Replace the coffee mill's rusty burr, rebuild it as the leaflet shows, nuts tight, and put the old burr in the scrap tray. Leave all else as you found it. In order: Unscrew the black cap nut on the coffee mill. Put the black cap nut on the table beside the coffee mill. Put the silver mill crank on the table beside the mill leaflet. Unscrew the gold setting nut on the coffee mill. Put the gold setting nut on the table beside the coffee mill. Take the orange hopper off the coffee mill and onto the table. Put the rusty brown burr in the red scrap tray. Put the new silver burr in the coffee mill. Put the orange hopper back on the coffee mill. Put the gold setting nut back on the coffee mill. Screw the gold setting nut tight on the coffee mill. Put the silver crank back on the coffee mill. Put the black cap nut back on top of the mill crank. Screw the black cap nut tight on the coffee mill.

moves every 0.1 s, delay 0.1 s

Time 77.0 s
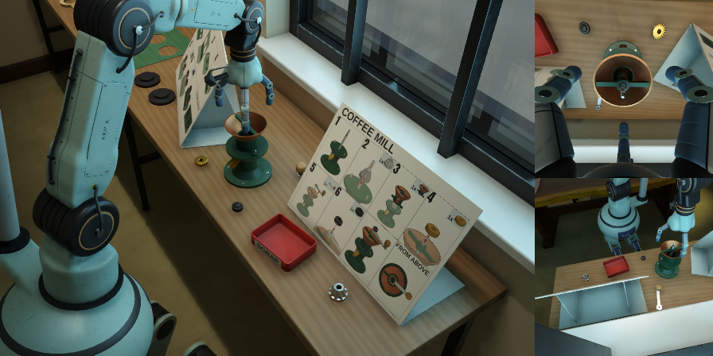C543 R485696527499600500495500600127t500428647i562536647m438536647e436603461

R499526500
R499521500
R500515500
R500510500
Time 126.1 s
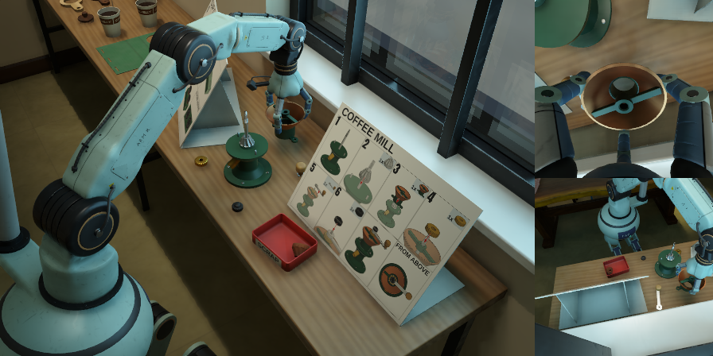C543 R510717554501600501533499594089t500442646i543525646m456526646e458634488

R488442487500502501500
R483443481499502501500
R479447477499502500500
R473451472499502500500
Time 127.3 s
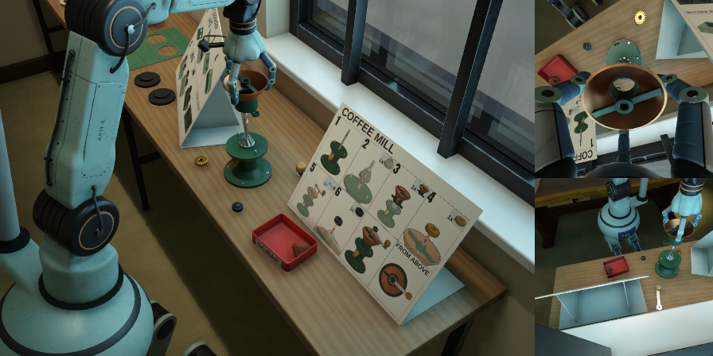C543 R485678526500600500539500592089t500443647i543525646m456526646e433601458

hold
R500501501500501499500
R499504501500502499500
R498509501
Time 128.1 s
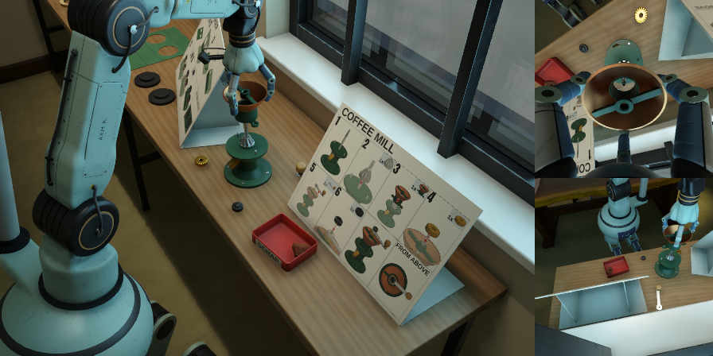C543 R485688527500600500541500591089t500443647i543525646m456526646e434602460

R500534499m508497500
R500529499
R500523500
R500517500
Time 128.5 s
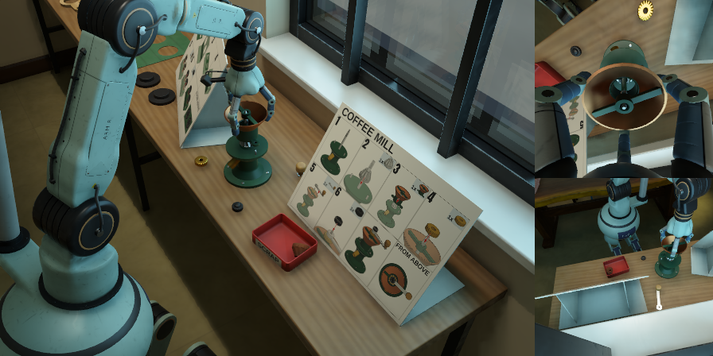C543 R485702527500600500541500591089t500443647i543525646m456526646e437604463

R500514500
R500511500
R500509500
R500505500
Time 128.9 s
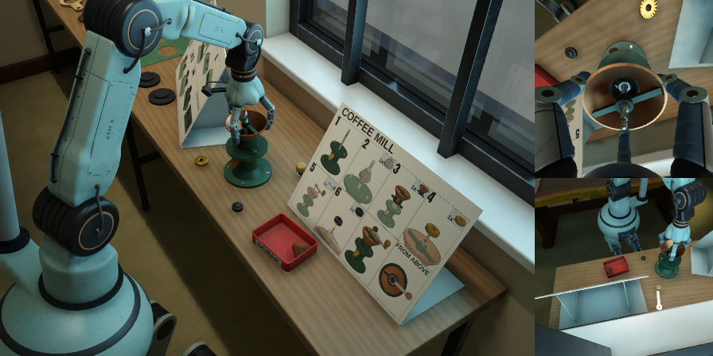C543 R485708527500600500541500591089t500443647i543525646m456526646e438606465

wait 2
R500501500t500502500i496498500m504498500
Rt500499500i500499500m500500501
Rt500498500i502501500m498501500
Rt500496500i503502500m497502500
Rt500490500i512507500m489506500
Rt500481499i520512499m481510499
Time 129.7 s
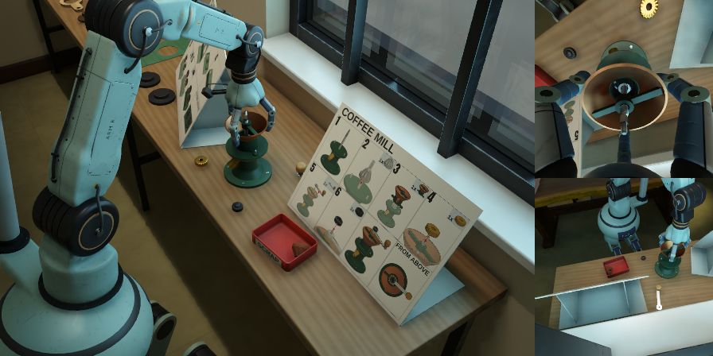C543 R485709527500600500541500591095t500440646i545526646m454528647e439606466

Rt500489500i515509500m486507500
Rt500497500i507504500
hold
Rt500502500
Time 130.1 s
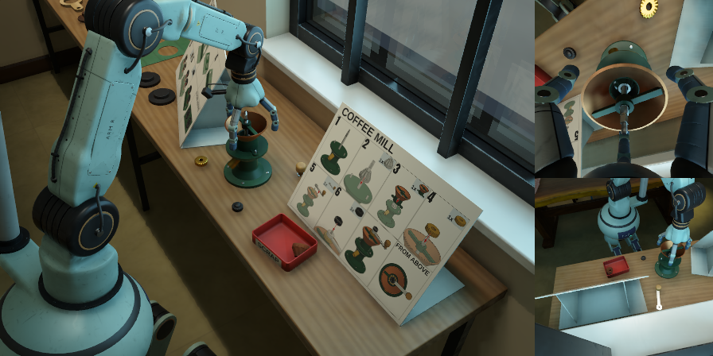C543 R485709527500600500541500591130t500426646i563536647m438536647e439606465

hold
hold
R500494500
R500482500
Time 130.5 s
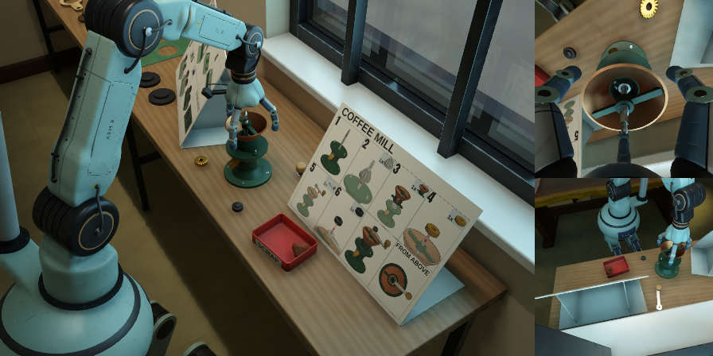C543 R485709527500600500541500591128t500428646i562536647m437537647e439606465

R500469500
R500459500
R490460503499499500500t500512500i490494500m510494500
R474470508499497500500
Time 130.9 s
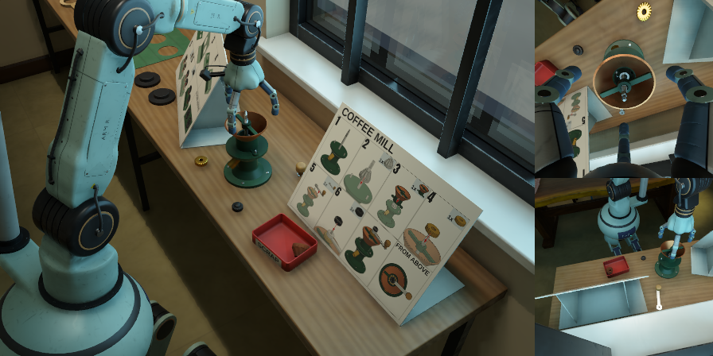C543 R484694527501600500541500591128t500428646i562536647m438536647e436603462

R460489512500494500500i490494500m510494500
R451507515500492500500t500505500i490494500m510494500
R453524514500491501500t500504500i490494500m510494500
R461538512500490501500t500505500i490494500m510494500
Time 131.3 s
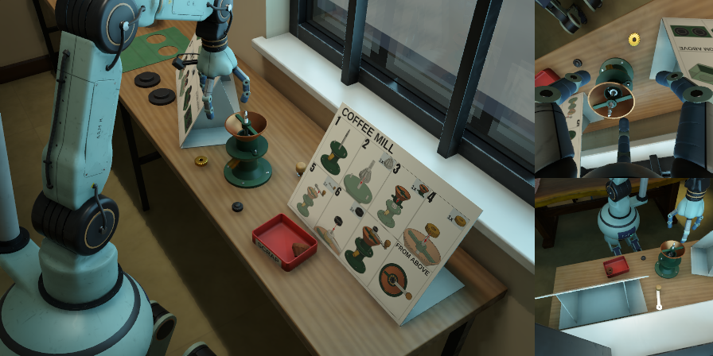C543 R466692532501600500532500595098t500441646i548528647m452528647e430601459

R471548509500490501500t500507500i490494500m510494500
R479554506500490501500t500508500i490494500m510494500
R485556504501490501500t500509500i491495500m509494500
R491554502501490500500t500511500i495498500m505497500
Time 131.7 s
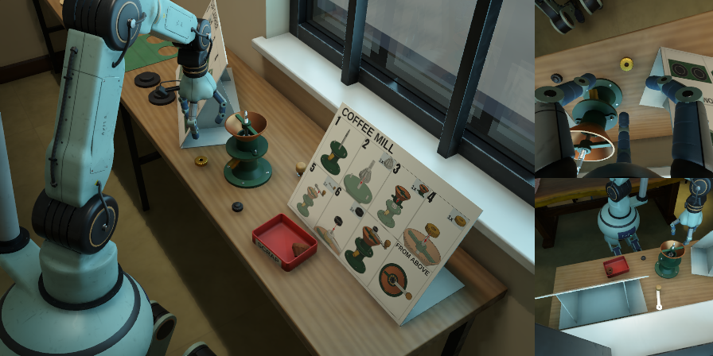C543 R454714536500600499517501599074t500449646i536521647m463521647e430604466

R495546500500491500500t500512501i496498500m504498500
R498533500500493500500t500501500i496498499m504498499
R500521500501496500500t500503499i492495498m509495498
Rt500503499i498499499m502499499
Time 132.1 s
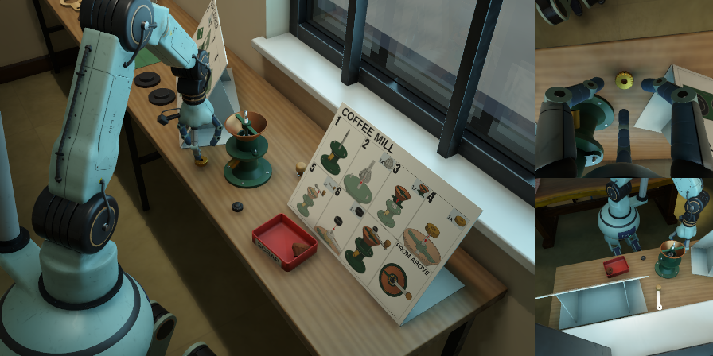C543 R453732536500600499505501600059t500458647i531518646m469518646e433609476

Rt500507499i496498499m504498499
Rt500500501i503501501m497502501
Rt500501501i504502501m496502501
R500504500i504502501
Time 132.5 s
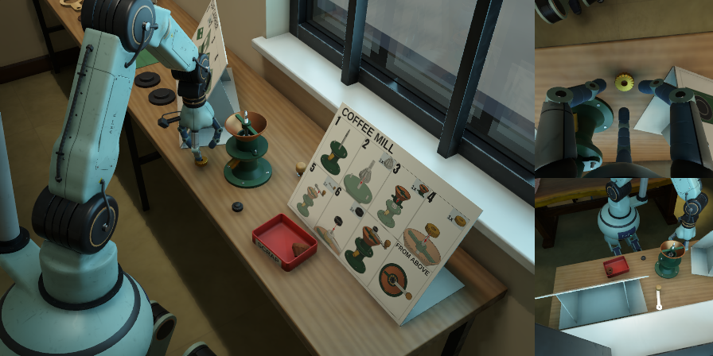C543 R453733536500600500505500600053t500462646i529516646m472516646e433610476

R500510500
R499515500500499501500
R499518500
R500517500
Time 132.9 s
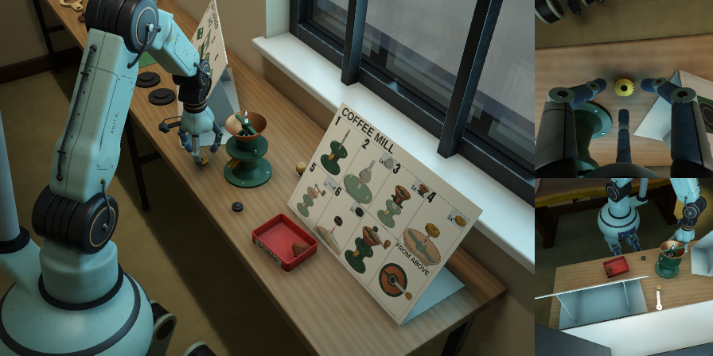C543 R452737536500600500504500600056t500463647i531518647m469518646e434612478

R500514500
R500509499
R500504499
hold
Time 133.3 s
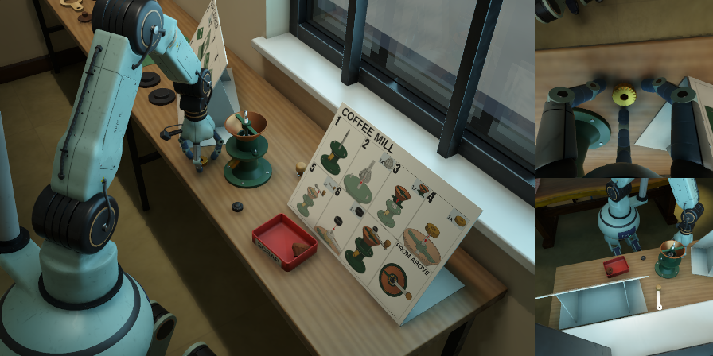C543 R452743536500600500504500600056t500464647i531518647m469518646e436615482

Rt500505500i496498500m504498500
hold
Rt500506500i496498500m504498500
Rt500505500i496498500m504498500
Rt500505500i496498500m504498500
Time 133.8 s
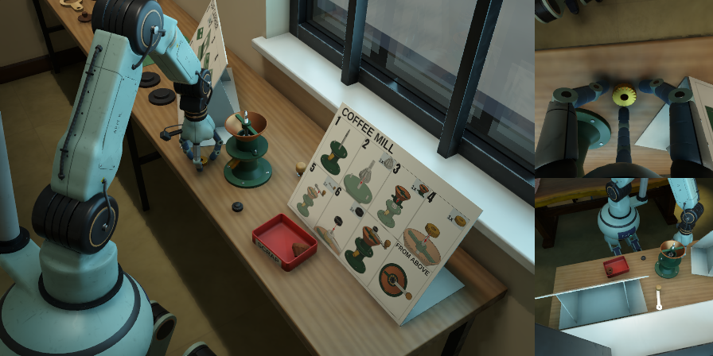C543 R452743536500600500504500600048t500469647i528516647m472516646e436615482

Rt500505500i496498500m504498500
Rt500505500i496497500m504498500
Rt500505500i496497500m504498500
Rt500505500i496497500m504498500
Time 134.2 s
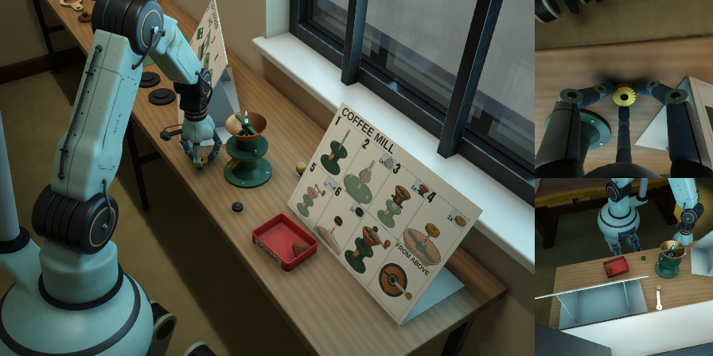C543 R452743536500600500504500600037t500475647i523514647m477514646e436615482

Rt500501500i499500500m504497500
Rt500504498i496498498m503498498
Rt500510496i488493495m511493495
Rt500513495i484491493m514492493
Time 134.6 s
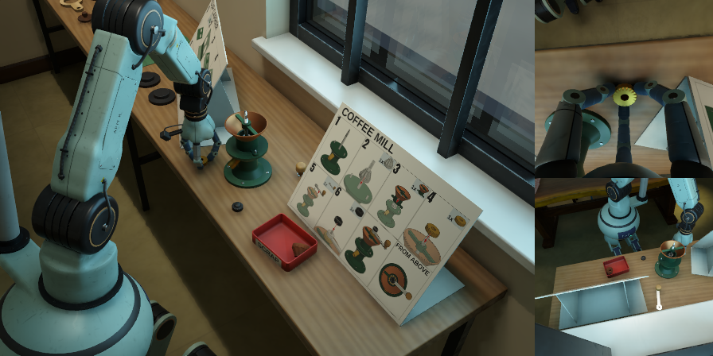C543 R452743536500600500504500600032t500478647i522513647m479512646e436615482

Rt500512495i485491493
hold
R500499500
R500493500
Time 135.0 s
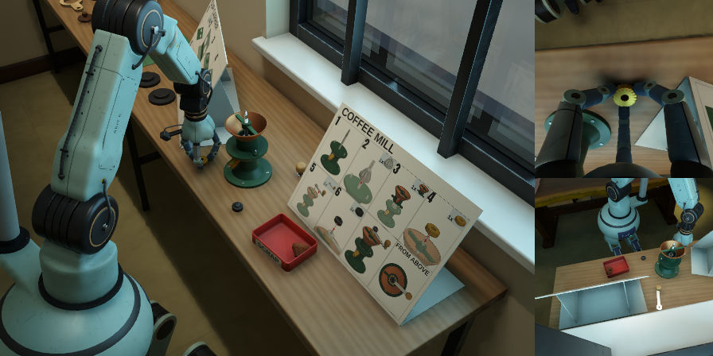C543 R452743536500600500504500600030t500479646i521512646m480512646e436615482

R500486500
R500480500
R500475500500498500500t500512495i485491493m514491493
R501468500500489500500t500514494i483490492m516490492
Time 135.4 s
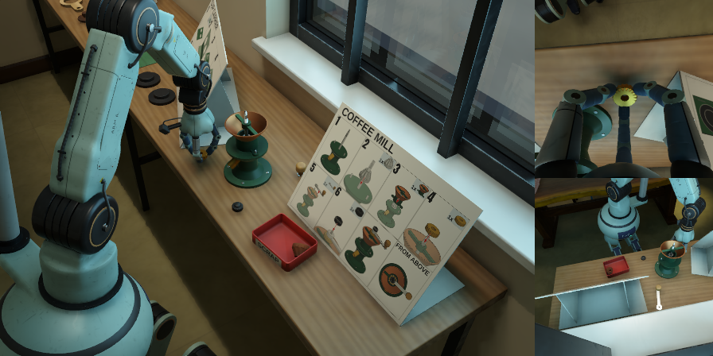C543 R452734536500600500503500600030t500479646i521512646m480512646e434611477

R502461500500478500500t500515493i481489490m518489490
R504455500500466500500t500516493i480488490m519488490
R506451498500455500500i480488489
R510450497500451500500m519489490
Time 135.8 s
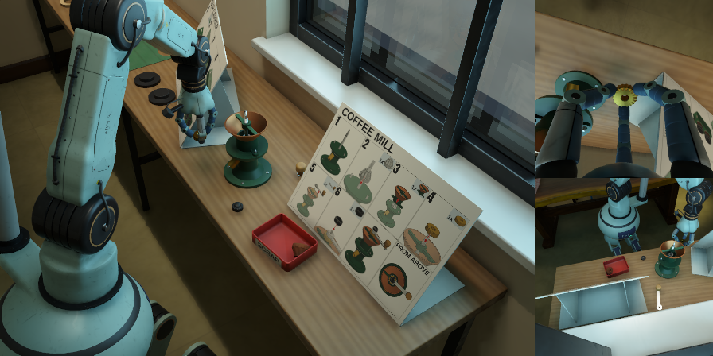C543 R454718536500600501464499593029t500479646i520512646m480512646e431606470

R515451496499450499500
R521455495499450499500
R526457493499449500500
R534464490499449500500
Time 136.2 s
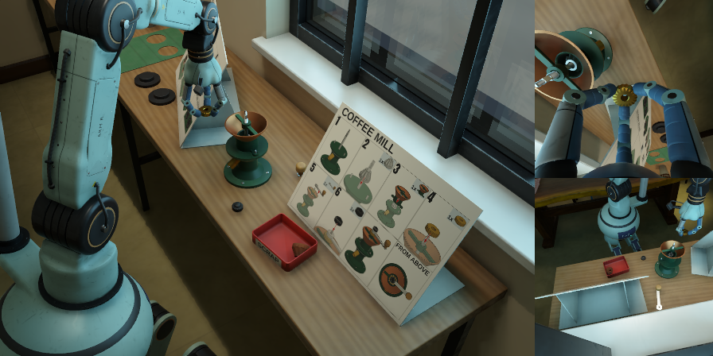C543 R463695533500600500406500534029t500479646i521512646m480512646e429601460

R540472489500449500500
R541485488500450499500
R539495489500450499500
R529504492500459499500
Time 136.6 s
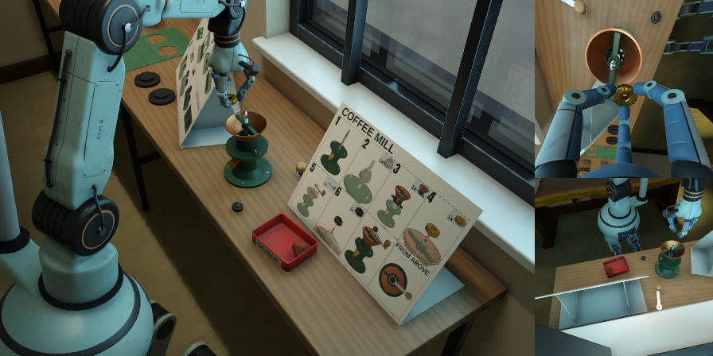C543 R478687529500600501405500468029t500479646i521512646m480512646e431601459

R518509495500471499500
R508507497499484499500
hold
hold
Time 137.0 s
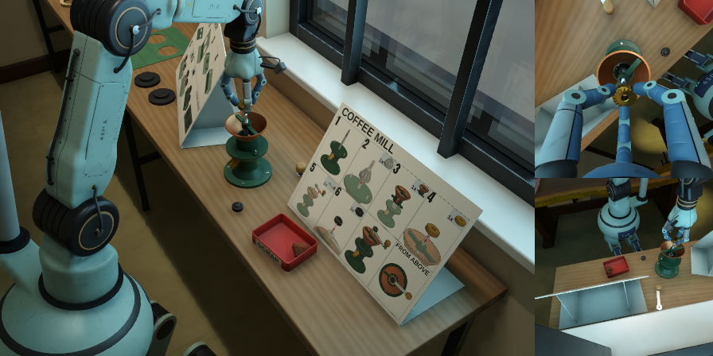C543 R485690527500600500423500436029t500479646i521512646m480512646e435603460

hold
R500501501
R500503501
R500507501501500500500
R500511500i480489489m518488490
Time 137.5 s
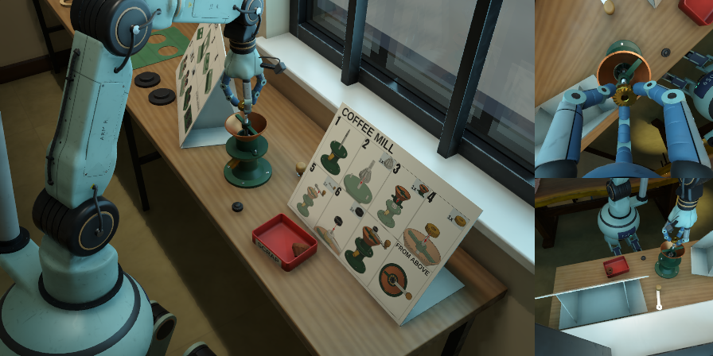C543 R485690527500600500423500436029t500479646i521512646m480512646e435603461

R500512500
R501513500
R500513500
R500512500
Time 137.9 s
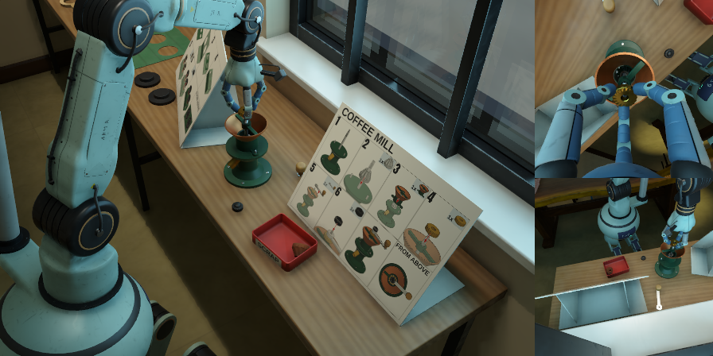C543 R485696527500600501423500436029t500479646i520512646m480512646e436603462

R500509500
R500507500
hold
hold
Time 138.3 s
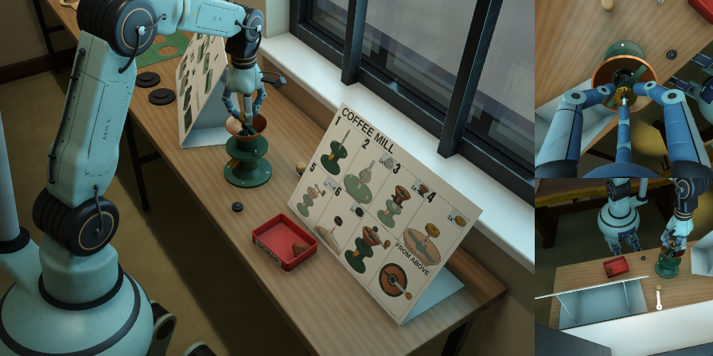C543 R485700527500600501423501436029t500479646i520512646m480512646e437604463

hold
R500502500500523500500
R500502500500546500500
R499502500500555501500
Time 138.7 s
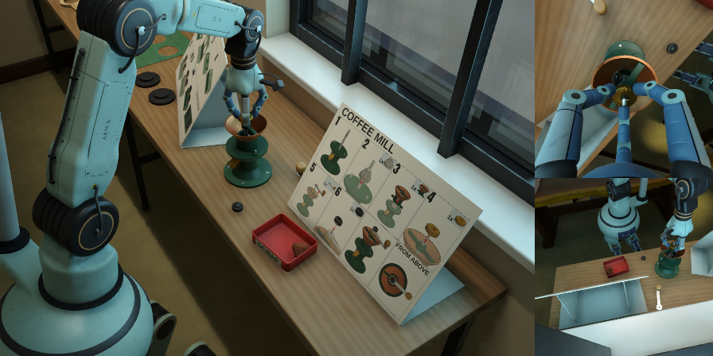C543 R485700527501600501411501455029t500479646i520511646m480512646e437604463

R499502500500556501500
R499502501500555501500
R499502501500555501500
R499502501500555500500t500516492i479491490m517488491
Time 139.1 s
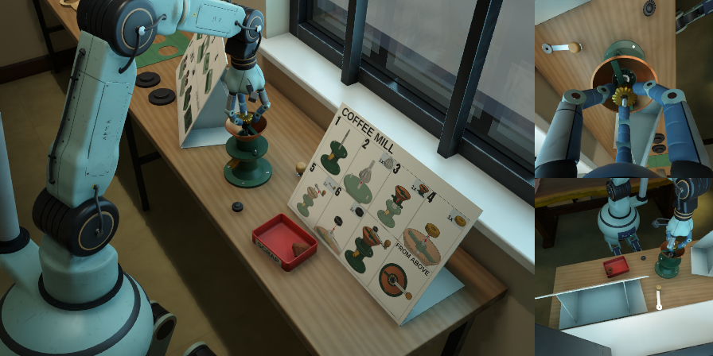C543 R485700527500600500407500536029t500479647i521511646m481512645e437604463

R499502501500556500500
R499502501501555501500
R500502501501556501500
R500502501500555500500
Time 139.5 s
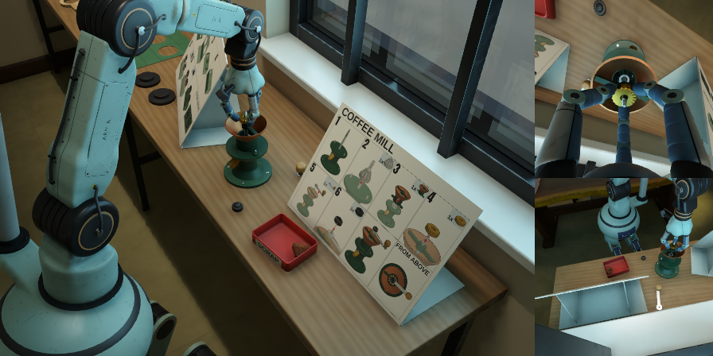C543 R485700527500600501463500593029t500478646i520511646m480511645e437604463

R500502502500557500500
R500502502501556500500
R500502501501556501500
R500502501501556501500
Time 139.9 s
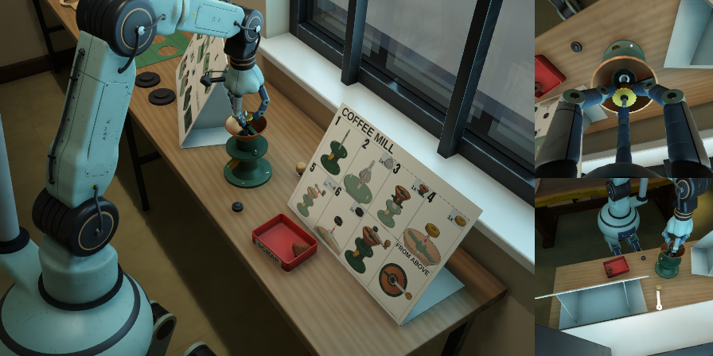C543 R485700527500600500554500584029t500478646i520511646m480511646e436604463

R500502501500555500500
R500502501500555500500
R501502501500556500500
R501502500501556500500
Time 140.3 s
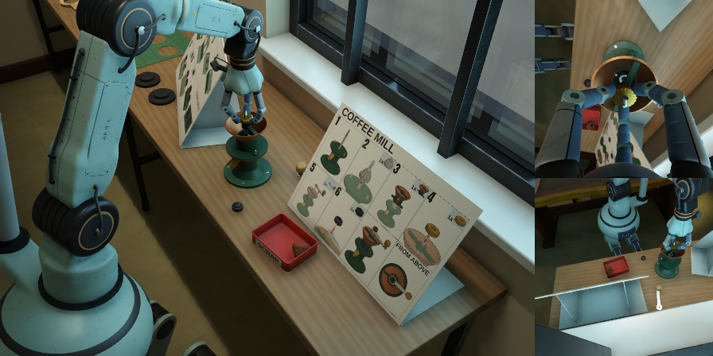C543 R484700527500600500596500528029t500479646i520511646m480511646e436604463

R500502500501555500500
R500502500500555501500
R501502500500555501500
R500502500500555500500
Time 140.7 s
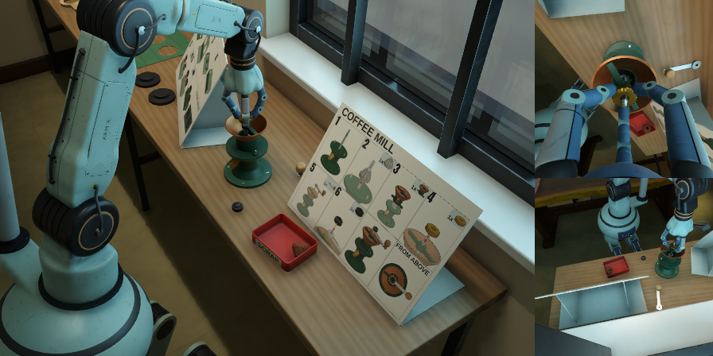C543 R484700527500600500585500448029t500479646i520511646m480511646e437604463

R500502499500556500500
R500502499500556500500
R500502499500556500500
R499502499500555501500
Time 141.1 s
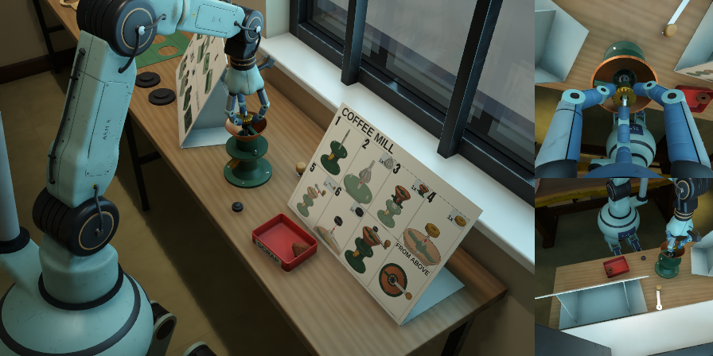C543 R485700527500600500518500402029t500479646i520511646m480511646e436604463

R499502499500551501500t500512495i485492493m514492494
R499502499500532500500t500504498i495497498m505497498
R499502499500507500500t500499500i501501500m499500500
R499502500500479500500t500497500i502502500m497501500
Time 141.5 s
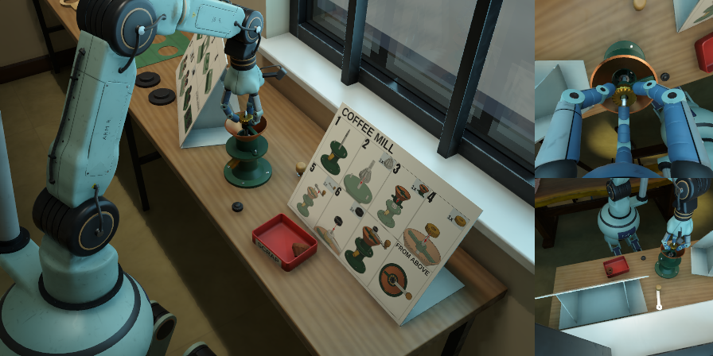C543 R485700527500600501462501407030t500477646i521511646m480512646e436604463

R500502500499458500500t500496500i503503500m495503500
R500500500499449500500t500492500i506504500m493505500
R500499500500446500500m495503501
R500500500500446500500t500496500m497502501
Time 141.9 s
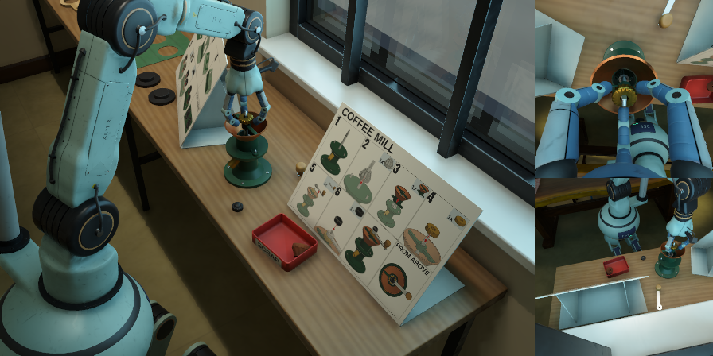C543 R484701527500600500523500403044t500470646i526515646m474515646e437604463

R500500500500446500500
R500500500500446500500
R500500500500447500500
R500500500500446499500
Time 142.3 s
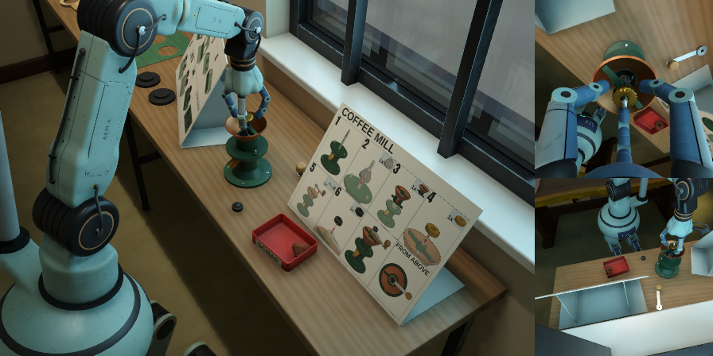C543 R484701527500600500586500450048t500468646i528516646m472516647e437604463

R500500500500447499500
R500500500500447500500
R500500500499447500500
R500500500499447500500
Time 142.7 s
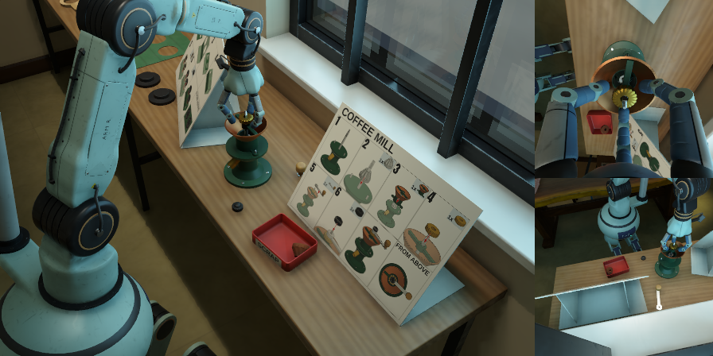C543 R484701527500600501596500529048t500468646i528516646m472516647e436604463

R500500500500447500500
R500500500500446500500
R500500500500447500500
R500500500500447500500
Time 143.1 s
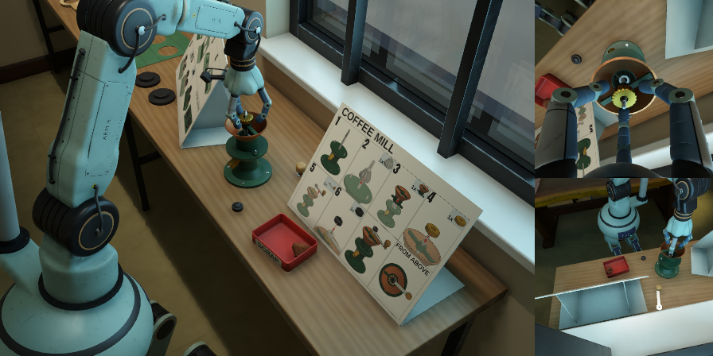C543 R484701527500600501545499589048t500468646i528516646m472516647e436604463

R500500500500448499500
R500500500500446499500
R500500500499446500500
R500500500499446500500
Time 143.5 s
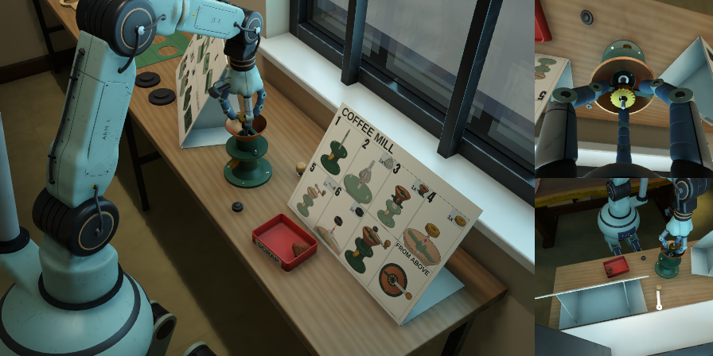C543 R484701527500600501468499595048t500468646i528516646m472516647e436604463

R500500500500447500500
R500500500500447499500
R500500500500448499500
R500500500500455500500
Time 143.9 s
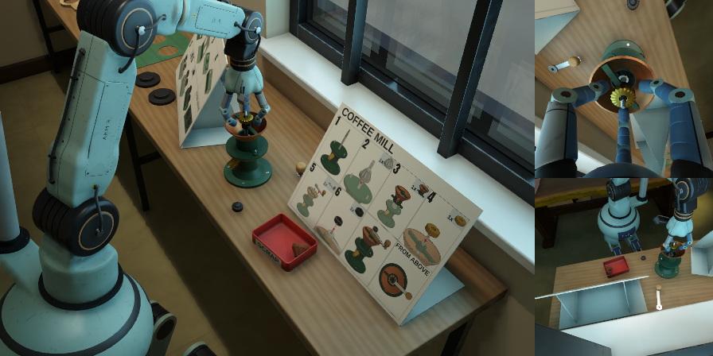C543 R484701527500600501409500541048t500468646i528516646m472516647e437604463

R500500500500467500500t500505500i497498500m504497500
R500500500500480500500
R500500500500492500500t500505500i497498500m505497500
Rt500505500i497498500m505498500
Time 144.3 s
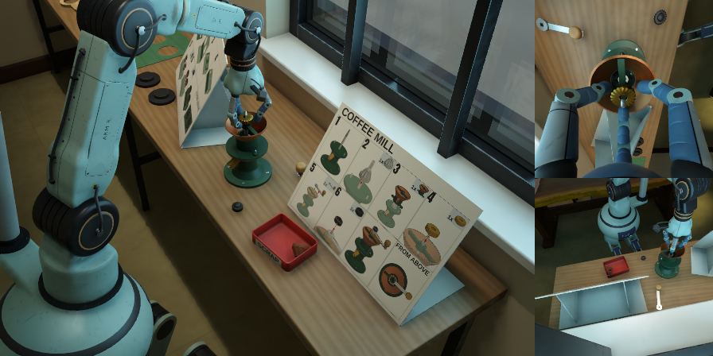C543 R484701527500600501400500500041t500472646i526515646m475514647e437604463

R500500500500501500500t500504500i497498500m505498500
R500500500500502500500t500505500i497498500m505498500
Rt500499500i496498501m505497500
Rm500500499
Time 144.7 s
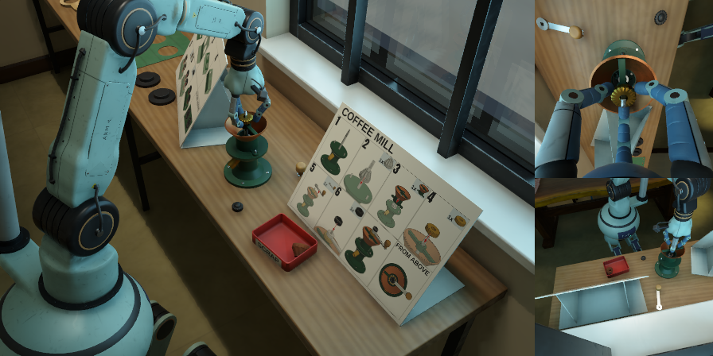C543 R485700527500600501400500501033t500476647i522513646m480512647e437604463

Ri496498500
R500500500500504500500t500505499i495497498m506496498
R500500500500522500500t500511497i490494495m513492495
R500500500500541500500t500512496i487493494m515491494
R500500500500549500500t500512495i485492493m516490492
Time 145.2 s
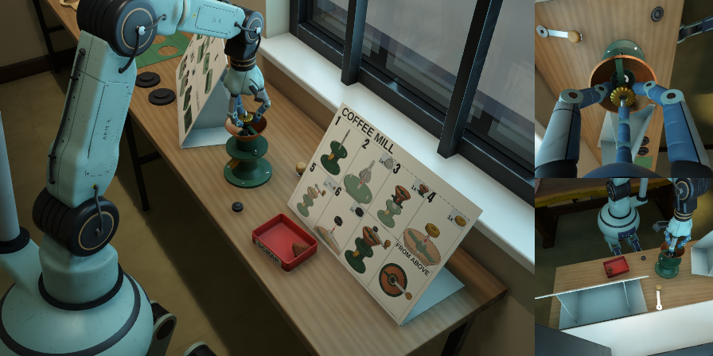C543 R484701527500600501401500516031t500476647i520511647m481512647e437604463

R500500500500552500500t500514494i483492492m518489491
R500500499500553500500t500515493i482491490m520488489
R500500499500552501500t500516493i480489489m521486488
R500500500500552501500
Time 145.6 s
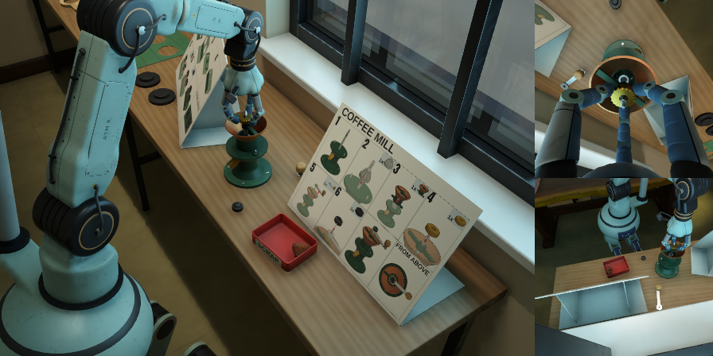C543 R485701527501600500439500580029t500477646i520511646m481512647e436604463

R499500500500551500500
R499500499500551500500m522486488
R499500499501553501500
R499500500501552501500
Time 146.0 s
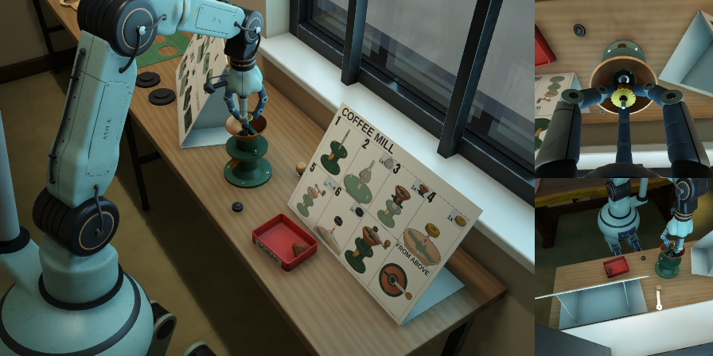C543 R485701527501600500514500599029t500477646i519511646m481512647e437604463

R499500500500552500500
R499500500500552500500
R499500500500552501500
R499500500501552501500
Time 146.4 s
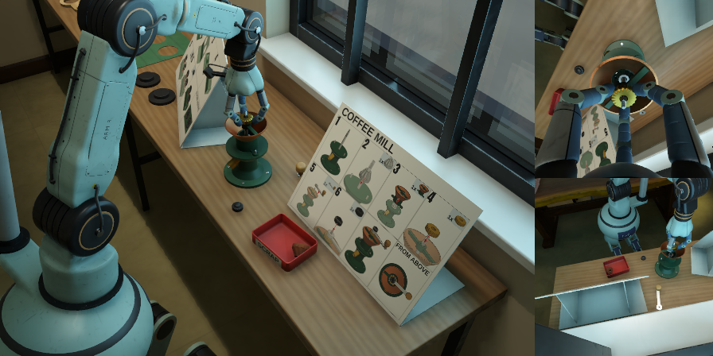C543 R485701527501600500580499560029t500477646i519511646m481512647e437604463

R499500500501551500500
R499500500500552500500
R499500500500552501500
R499500500501551500500
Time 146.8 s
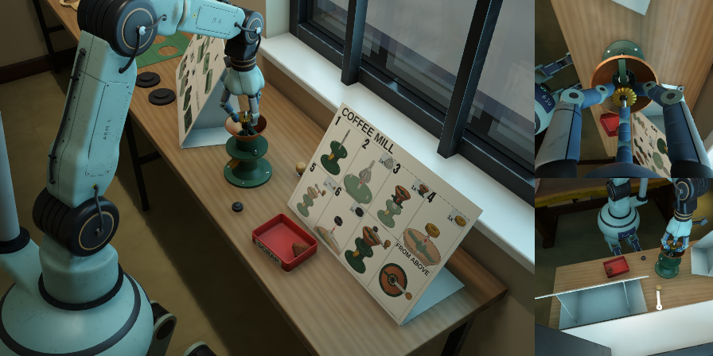C543 R485701527500600500599500486029t500477646i520511646m482512647e437604463

R499500500501552500500i480490489m522486487
R499500501501553500500
R499500501500553500500
R499500501500552500500
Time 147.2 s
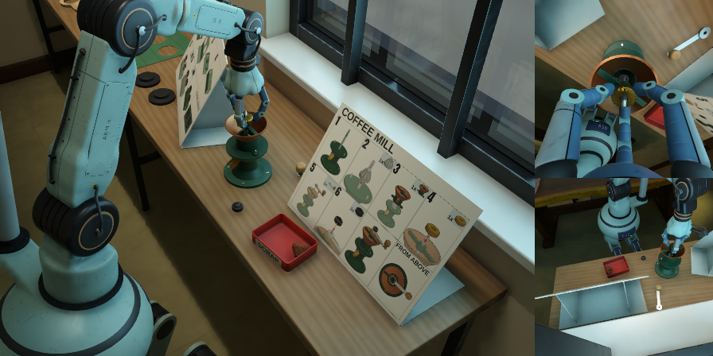C543 R485701527500600500560500420029t500477646i520511646m482512647e437604463

R500500501501551500500
R500500501501552500500
R500500501500549500500t500512495i484493492m516489491
R500500500500530500500t500504499i494498498m506496498
